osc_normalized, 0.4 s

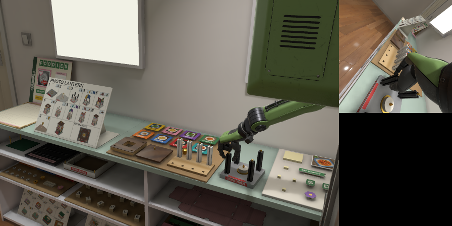R 274 -427 95, -2 -21 -98, 99 -12 0, 14, tips 14 27 124, 15 69 126, 7 43 71, -10 40 64. Base. Camera -1 649 685, 42 -84 -35, -89 -45 1

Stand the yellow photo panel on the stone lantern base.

[0.000, -0.001, 0.082, 0.000, 0.000, 0.000, 0.70, 0.000, 0.000, 0.000, 0.000, 0.000, 0.000, 0.000, -0.001, 0.013, 0.000, 0.000, 0.000, 0.000, 0.000, 0.000]
